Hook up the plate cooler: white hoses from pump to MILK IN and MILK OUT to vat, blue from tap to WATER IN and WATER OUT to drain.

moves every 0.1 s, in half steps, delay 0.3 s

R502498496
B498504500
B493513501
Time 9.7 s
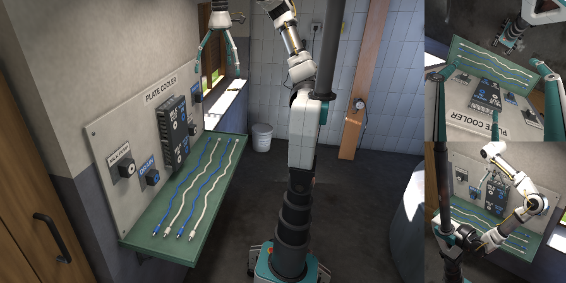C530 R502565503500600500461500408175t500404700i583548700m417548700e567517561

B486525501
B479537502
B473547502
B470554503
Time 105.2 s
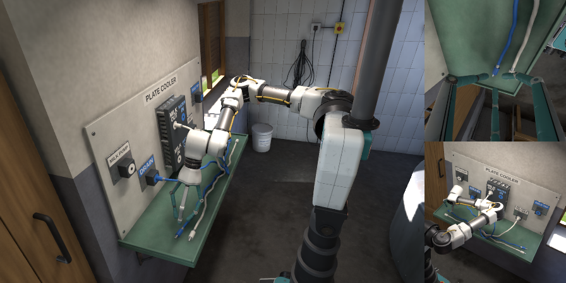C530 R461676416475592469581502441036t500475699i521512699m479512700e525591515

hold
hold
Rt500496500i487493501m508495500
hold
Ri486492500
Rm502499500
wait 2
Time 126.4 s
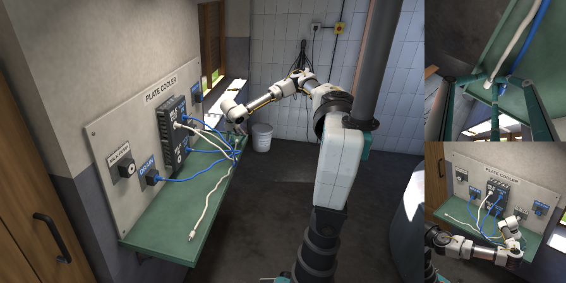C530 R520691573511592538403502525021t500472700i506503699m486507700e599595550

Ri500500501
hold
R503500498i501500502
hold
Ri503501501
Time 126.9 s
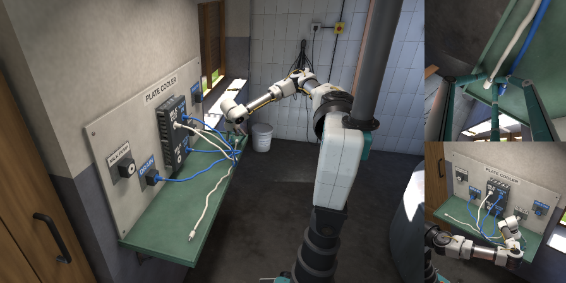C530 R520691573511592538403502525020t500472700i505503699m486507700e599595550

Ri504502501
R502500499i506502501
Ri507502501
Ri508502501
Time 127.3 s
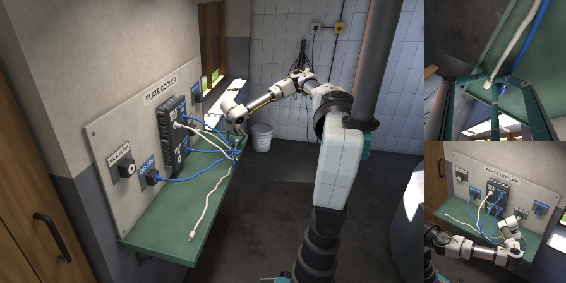C530 R520691573511592538403502525020t500472700i504503700m486507700e599595550

Rt500515500i505501501
Ri504501502
Ri504501503
Rt500508499i504501504
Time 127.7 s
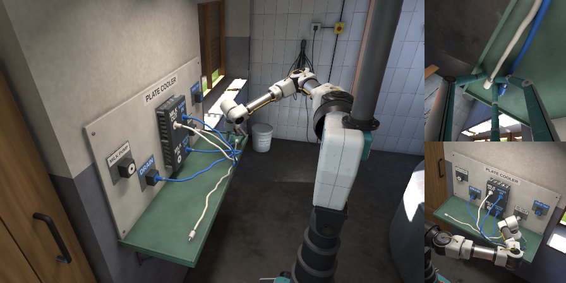C530 R520691573511592538403502525021t500472700i506503699m486507700e599595550

Rt500511498
Rt500514497m501499499
Rt500517495i505500503
Rt500517493i506498502m502497498
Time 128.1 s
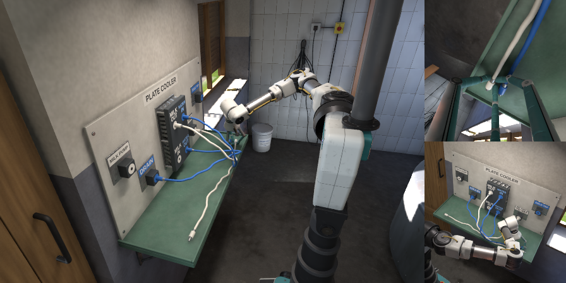C530 R520691573511592538403502525013t500483701i505504700m486508700e599595550

Rt500517492i507496501m502495498
hold
hold
hold
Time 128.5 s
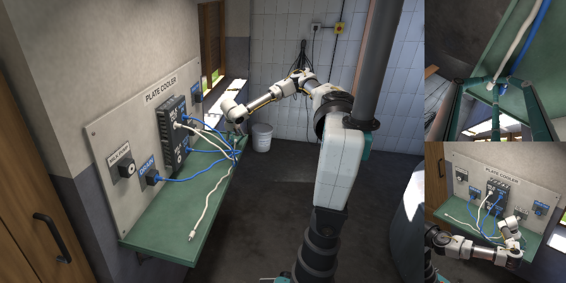C530 R520691573511592538403502525012t500487700i505506700m486510699e599595550

Rt500505498i492492496m507494497
Rt500521491i473480484m527482487
Rt500537482i456471469m544472473
Rt500543478i451468463m546470469
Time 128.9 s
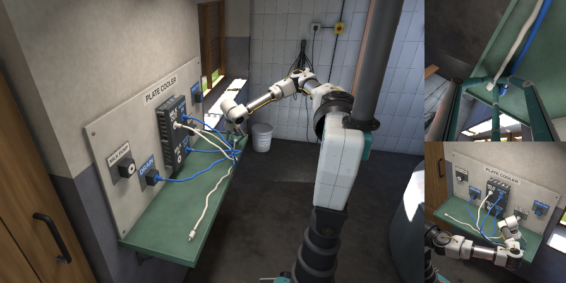C530 R520691573511592538403502525012t500488699i505507700m486510699e599595550

Rt500539481i455470467m535474476
Rt500531486i463475476m526480485
Rt500530487i465476477m524481486
hold
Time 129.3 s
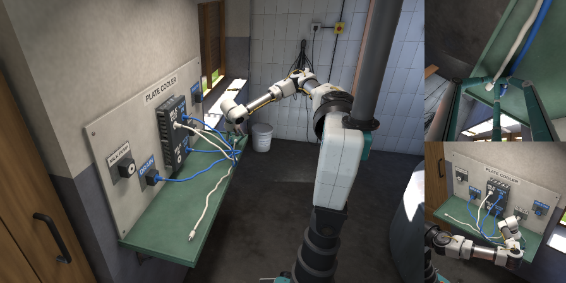C530 R520691573511592538403502525003t500488698i503505698m498506694e599595550

hold
R508474494
R514450492500498500500
R518422487500486500500
R518410481497470500500
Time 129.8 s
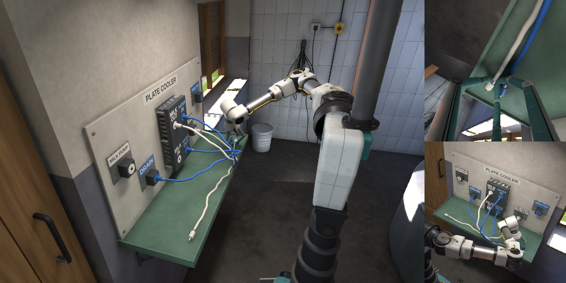C530 R520691573511592538403502525004t500487698i503505699m498507694e599595550

R511416474497452500500
R504430472494440499500t500534484i460474473m529478482
R498442471494434499500t500538481i456471468m533476478
R495446471494432499500t500542478i452469463m537473474
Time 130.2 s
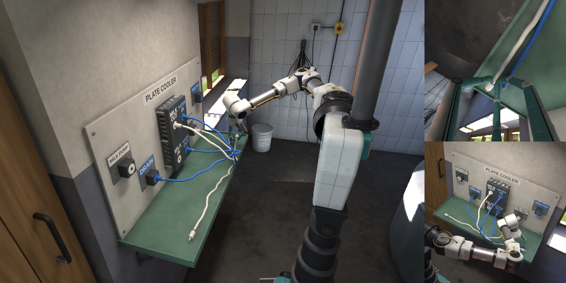C530 R522678570505592538401502510004t500487698i503505699m498506694e608593549

R491446469494430499500
R489442466496430498500t500541479
R483438458496430498500
R474432449496430498500
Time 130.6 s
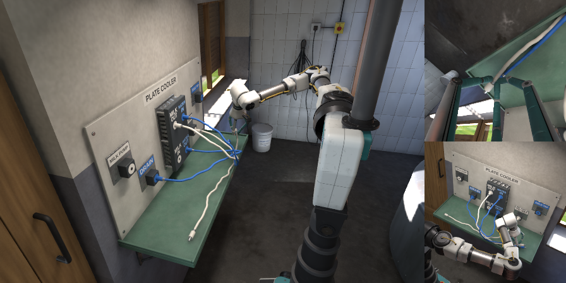C530 R520669566491593535404502471003t500488698i503505699m498506694e618592548

R462426436498430497500
R449420423499432496500
R443412408502436496500
R440408397504444495500
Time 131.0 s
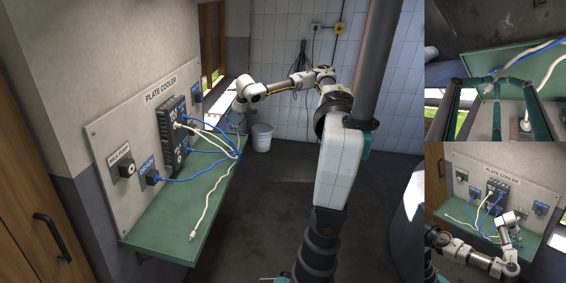C530 R517660559481594528421502439003t500488698i503505699m498506694e622591547

R446404388504454495500e435456507
R450404385505464496500e429446506
R455402381503474498500
R461404379505480496500
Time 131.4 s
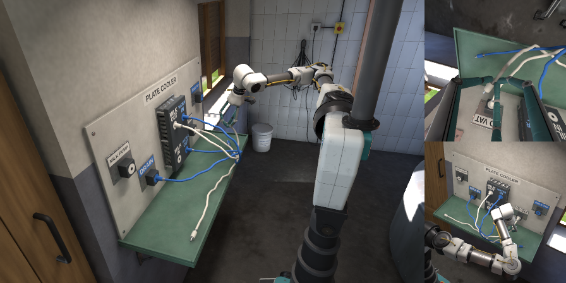C530 R505643541474594520450505413003t500488698i503505698m498506694e612587549

R463408375505484496500
R461412372505484496500e402432484
R460420367505484496500e398426474
R459432363506484495500e391424465
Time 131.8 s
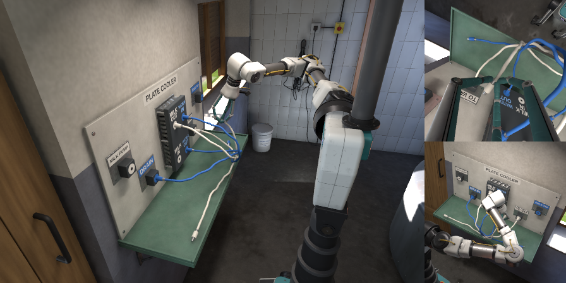C530 R498628521472594520463508408003t500488698i503505698m498506694e597576548

R459460356511484494500t500535484i459473472m530477481e378432454
R456488353515486494500t500529487i465476477m524481486e368440444
R459526356518488494500e359458433
R463560365520492493500e360474428
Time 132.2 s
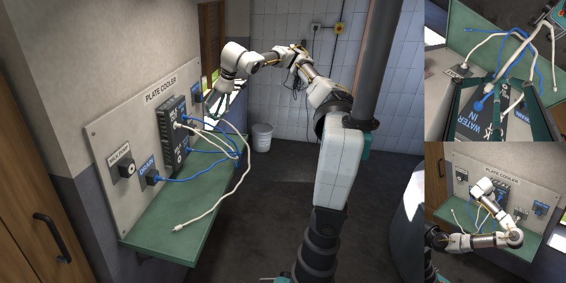C530 R492617501473594521471512405003t500488698i503505698m498506694e577562543

R470596390520496493500e370502430
R474622419520498493500e381528435
R478640461520498493500e406554456
R481646494518498494500e431570475
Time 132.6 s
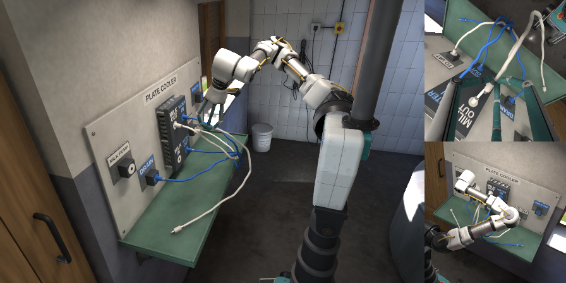C530 R485622478475592529478524406004t500488698i503505699m498506694e552556530

R475642529516500495500e457572493
R469630551513500498500
R458602567510500497500t500534484i460473473m529478482
R453574571t500533485i461474474m528479483
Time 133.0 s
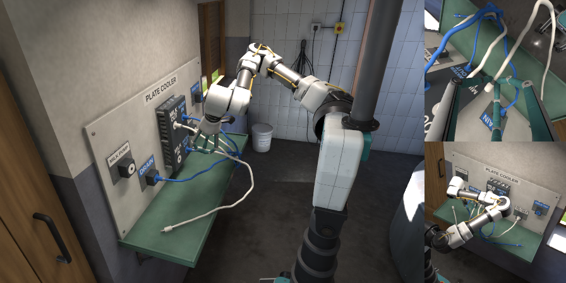C530 R480645473479589540479536409004t500488698i503505699m498506694e537566523

R455544564t500530487i465476477m524481486
R465528549501498502500t500532486i462475475m526479484
R477512530t500531486i463475476m525480485
R491506514t500534484i460473473m529478482
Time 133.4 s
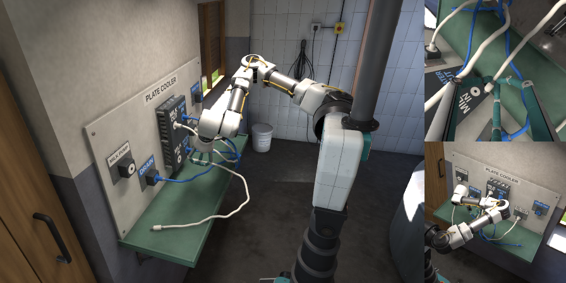C530 R473662484481587545480541411004t500488698i503505699m498506694e536575525

Rt500538482i456471468m533476478
Rt500541479i452469463m537473474
hold
hold
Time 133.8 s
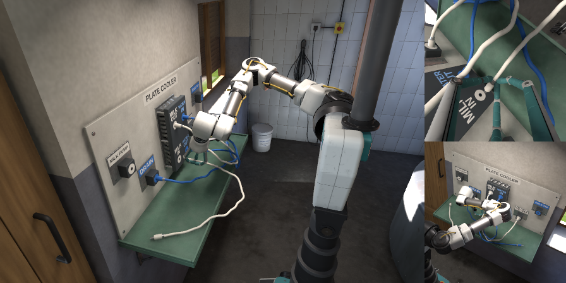C530 R470665490480587546480542412004t500488698i503505699m498506694e537576526

R490498500496504495500
R481498504496510491500
R474498505494512489500
R475498504496512491500
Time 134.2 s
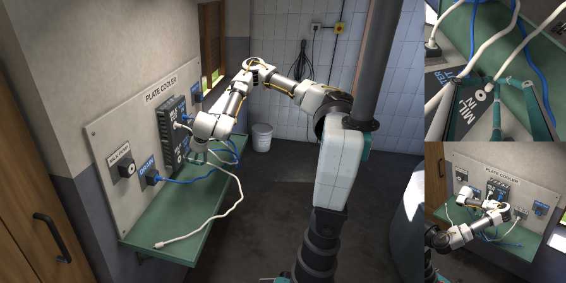C530 R469665490480587546480542412003t500488698i503505699m499506694e537576526

R483496500
hold
R496494498498500497500
hold
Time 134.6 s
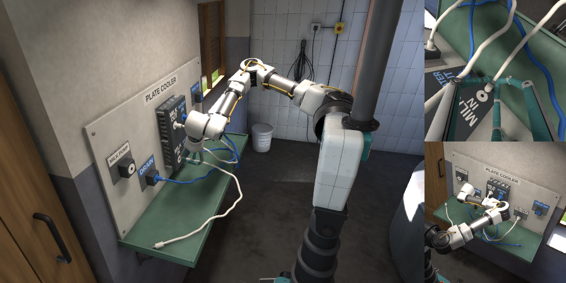C530 R466665491488588545475542412003t500488698i503505699m499506694e534576523

hold
hold
R489494498499500498500
R480494503
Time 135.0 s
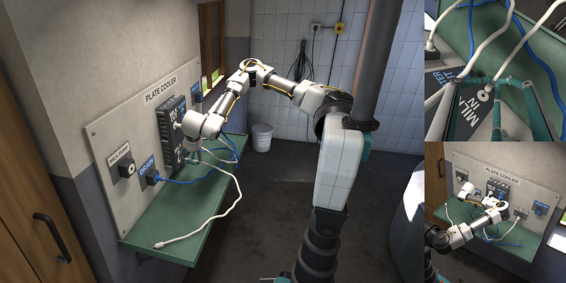C530 R466665491488588545475541412003t500488698i503505699m499506694e534576523

R472494503
R472494503
R480494500
R489494498
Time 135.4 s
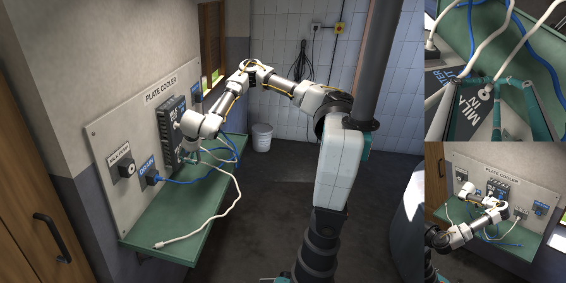C530 R464665492488588545475541412003t500488698i503505699m499506694e533577523

hold
hold
R492494499
hold
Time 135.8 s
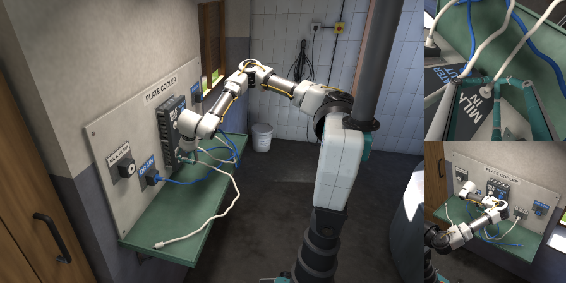C530 R462665492488589545474541412003t500488698i503505698m499506694e533577522

hold
hold
hold
hold
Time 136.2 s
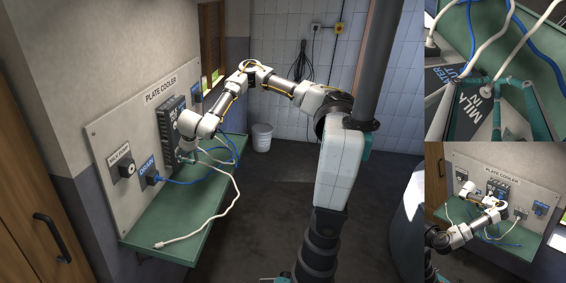C530 R462665492488589545475541412003t500488698i503505698m499506694e533577522

R486494501e494494492
R481494502
R475492504
R471490505500500500500
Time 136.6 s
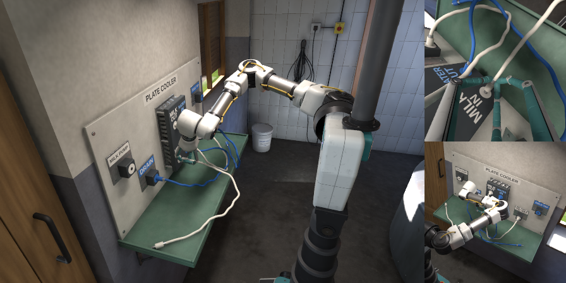C530 R462665492488589545475541412003t500488698i503505698m499506694e533577522

R465490507
R460490507
R456490508
R452488509
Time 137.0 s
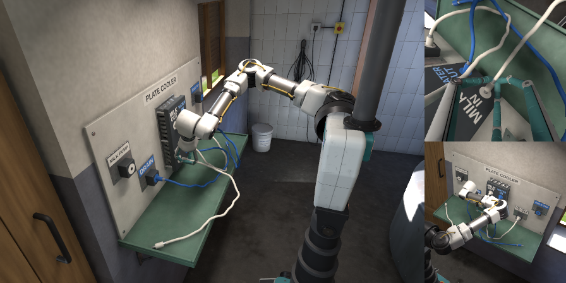C530 R462666492490589545474542413004t500488698i504505699m500506694e532577521

R452488509
hold
hold
hold
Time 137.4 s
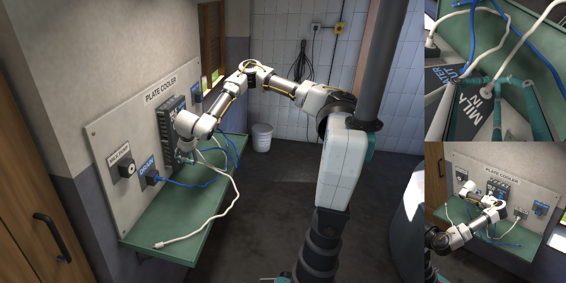C530 R462666493491589546474542413005t500487698i506504699m502506693e531577520

hold
hold
R477490500
R476490495
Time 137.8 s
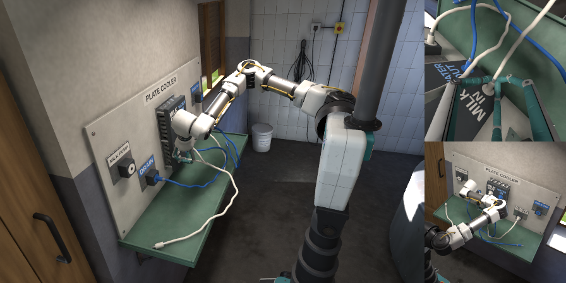C530 R458665493490588546473542413004t500487698i506504699m502505694e530577519

hold
hold
hold
R488492497
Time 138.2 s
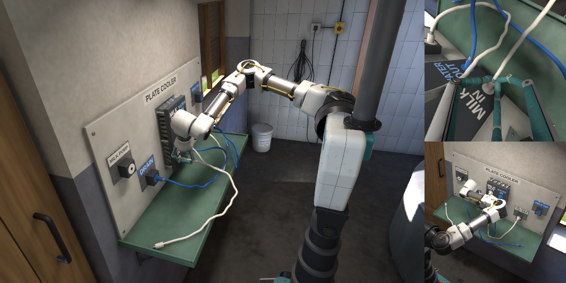C530 R458665493490588546473542413004t500487698i506504699m502505694e530577519

R496492495
R505494494
R510494493
R510496493
hold
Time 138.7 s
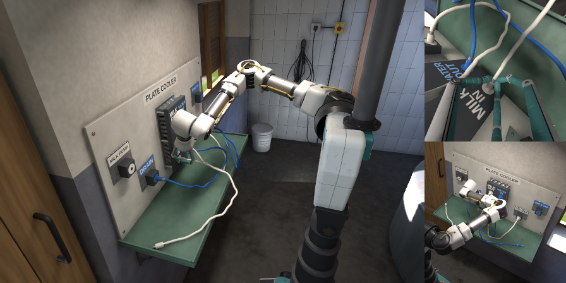C530 R458665493489588546473542413004t500487698i506504699m501505694e531577520

hold
hold
R506496491t500538482i455473468m531477479
R507496490t500519492i477485486m512488493
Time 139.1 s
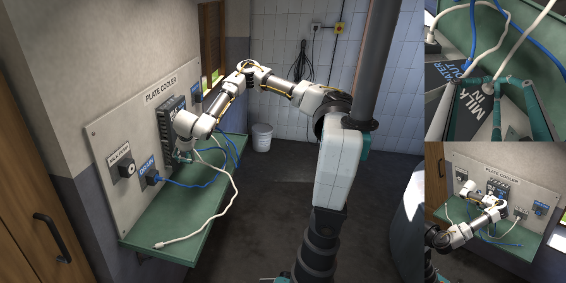C530 R458665493488588546473541413003t500487698i505504699m500505694e531577521

R508498487t500497500i505502498m488502503
R511498484t500489502i516508501m479507506
R514494482t500488502i520509501m481506505
R511484482t500489502m486506504
R512466476t500493500i504502500m496502500
